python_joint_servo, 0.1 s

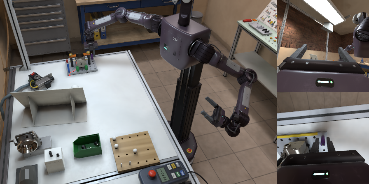R joints 87 71 -127 43 -60 27 -3, 373 -700 63, 0 0 -100, -95 30 0, 25. L joints 121 140 -132 96 -43 101 -148, 250 443 319, 45 -69 57, -84 -55 0, 110. Torso joints 855. Base. Camera 1158 1049 1282, -45 -61 -65, -82 57 3
right.servo_j([1.513, 1.241, -2.209, 0.747, -1.042, 0.477, -0.048])
right.gripper.move(0.025)
left.servo_j([2.106, 2.442, -2.301, 1.675, -0.750, 1.765, -2.587])
left.gripper.move(0.110)
torso.move(0.855)
base.move(0.000, 0.000, 0.000)

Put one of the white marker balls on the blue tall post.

right.servo_j([1.549, 1.255, -2.209, 0.760, -1.074, 0.458, -0.066])
